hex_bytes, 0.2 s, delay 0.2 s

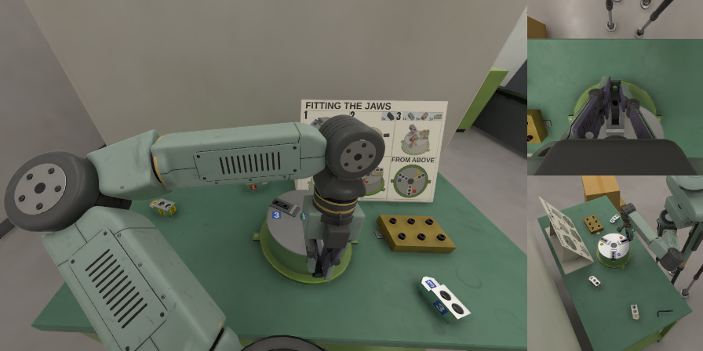R 108 377 195, -1 99 -14, -100 0 4, 15. Base. Camera 485, 0 63 78, 100 0 0

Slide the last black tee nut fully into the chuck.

8257FE806800800800C2A800800800
